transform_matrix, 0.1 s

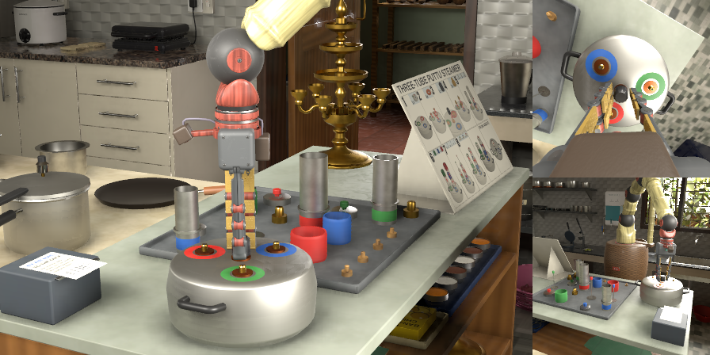R 542 448 128, 0 -1 -100, -50 86 0, 35. Base. Camera -153 1505 571, 50 -82 -26, -85 -52 -1
matrix: -0.864 -0.503 -0.002 0.542 -0.503 0.864 -0.006 0.448 0.005 -0.004 -1.000 0.128; gripper: 0.035
base: 0.000 0.000 0.000

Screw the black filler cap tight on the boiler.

matrix: -0.865 -0.502 -0.002 0.541 -0.502 0.865 -0.006 0.447 0.005 -0.004 -1.000 0.128; gripper: 0.021
